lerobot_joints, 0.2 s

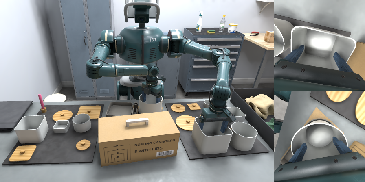R joints 84 9 -96 109 -98 86 -34, 321 39 85, 0 -1 -100, 71 70 -1, 88. L joints 91 38 -103 63 -84 79 -151, 583 299 90, 0 0 -100, 7 -100 0, 101. Torso joints 429. Base. Camera 1257 -84 696, -87 4 -49, 4 100 0
{"right_j1.pos": 83.8, "right_j2.pos": 8.8, "right_j3.pos": -95.7, "right_j4.pos": 108.8, "right_j5.pos": -97.7, "right_j6.pos": 86.1, "right_j7.pos": -33.8, "right_grip.pos": 80, "left_j1.pos": 91.0, "left_j2.pos": 37.9, "left_j3.pos": -103.4, "left_j4.pos": 63.4, "left_j5.pos": -83.6, "left_j6.pos": 78.9, "left_j7.pos": -151.4, "left_grip.pos": 92, "t1.pos": 428.9, "forward.pos": 0.0, "left.pos": 0.0, "turn_left.pos": 0.0}

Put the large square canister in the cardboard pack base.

{"right_j1.pos": 83.8, "right_j2.pos": 8.8, "right_j3.pos": -95.7, "right_j4.pos": 108.8, "right_j5.pos": -97.7, "right_j6.pos": 86.1, "right_j7.pos": -33.8, "right_grip.pos": 61, "left_j1.pos": 91.0, "left_j2.pos": 37.9, "left_j3.pos": -103.4, "left_j4.pos": 63.4, "left_j5.pos": -83.6, "left_j6.pos": 78.9, "left_j7.pos": -151.4, "left_grip.pos": 95, "t1.pos": 428.9, "forward.pos": -0.2, "left.pos": 0.1, "turn_left.pos": 0.0}
